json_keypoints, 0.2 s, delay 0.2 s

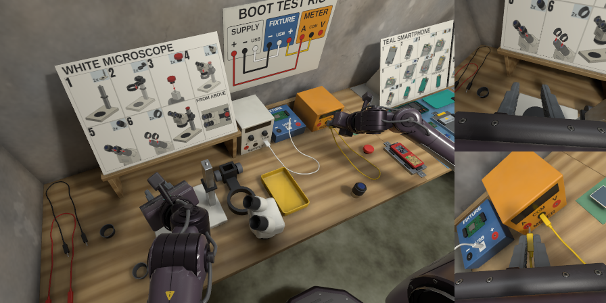R 639 -219 94, 70 -8 -71, -43 -84 -33, 10. L 521 441 226, 84 22 -50, 26 -97 0, 34. Base. Camera 151 399 762, 60 -23 -77, -38 -92 -1
{"right": {"points": [555.2, -209.6, 179.0, 645.4, -206.3, 98.5, 632.7, -231.3, 88.8]}, "left": {"points": [420.1, 414.2, 285.8, 527.6, 414.7, 225.9, 513.7, 467.1, 226.0]}, "base": [0.0, 0.0, 0.000]}

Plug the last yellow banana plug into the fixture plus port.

{"right": {"points": [581.1, -185.7, 205.2, 672.4, -190.3, 126.9, 658.2, -193.0, 113.0]}, "left": {"points": [420.3, 414.4, 285.7, 527.8, 414.9, 225.9, 513.9, 467.4, 225.9]}}
